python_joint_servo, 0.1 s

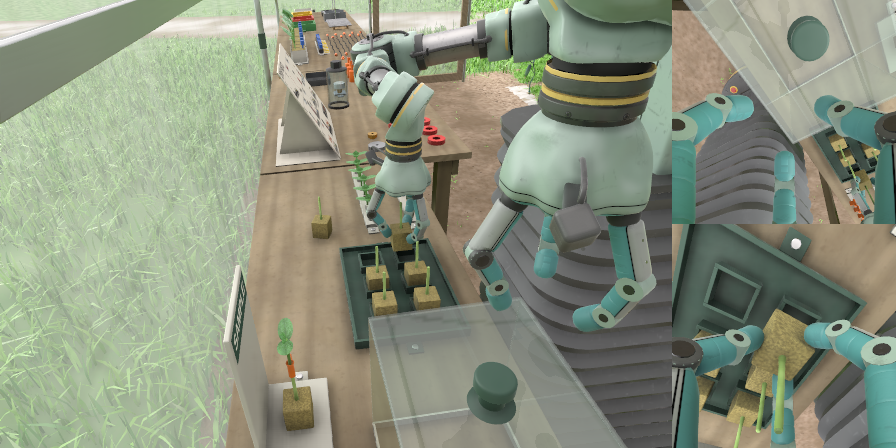R joints 79 27 -91 123 -138 110 62, 377 -75 84, 1 0 -100, -100 3 -1, 37, tips 0 -26 145, 24 12 146, -24 12 146. L joints 139 68 -121 127 -104 112 19, 346 335 289, 0 0 -100, 100 1 0, 54, tips 0 35 147, 30 -18 147, -31 -17 147. Torso joints 388. Base. Camera 520 596 539, -3 -84 -54, -99 8 -7
right.servo_j([1.374, 0.470, -1.587, 2.150, -2.408, 1.926, 1.083])
right.gripper.move(0.037)
right.move_thumb(0.000, -0.026, 0.145)
right.move_index(0.024, 0.012, 0.146)
right.move_middle(-0.024, 0.012, 0.146)
left.servo_j([2.421, 1.179, -2.104, 2.216, -1.819, 1.962, 0.329])
left.gripper.move(0.054)
left.move_thumb(0.000, 0.035, 0.147)
left.move_index(0.030, -0.018, 0.147)
left.move_middle(-0.031, -0.017, 0.147)
torso.move(0.388)
base.move(0.000, 0.000, 0.000)

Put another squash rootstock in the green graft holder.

right.servo_j([1.351, 0.471, -1.610, 2.169, -2.426, 1.909, 1.074])
right.gripper.move(0.022)
right.move_thumb(0.000, -0.023, 0.144)
right.move_index(0.017, 0.009, 0.144)
right.move_middle(-0.016, 0.010, 0.143)
left.servo_j([2.420, 1.179, -2.104, 2.215, -1.819, 1.961, 0.329])
